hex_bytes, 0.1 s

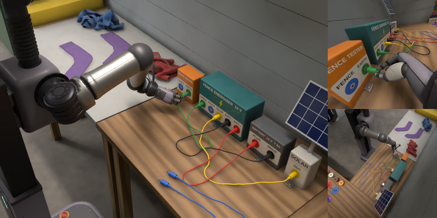R 70 923 1221, 69 53 50, 58 1 -81, 0, tips 12 31 105, 13 48 106, 5 37 62, -9 34 55. Base. Camera 974, 0 63 78, 100 0 0

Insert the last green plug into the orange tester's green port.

8177F38207C07FE865FE98068247E98107AF7E1800800800800800800800800800
